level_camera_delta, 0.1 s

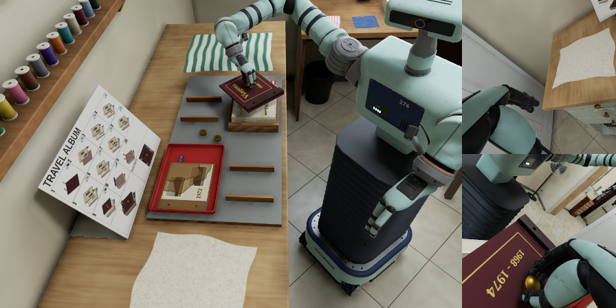R 4 745 997, 3 100 -1, 54 -3 -84, 16, tips 12 24 105, 20 52 106, 5 53 105. L 262 593 337, 0 100 0, 83 0 56, 81, tips 13 10 103, 18 -89 104, 3 -90 105. Base. Camera 1798, -6 75 66, 100 8 0

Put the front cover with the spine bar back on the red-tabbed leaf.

R505500501500518500485t502520493i498488496m500490496 L500500500500500500500
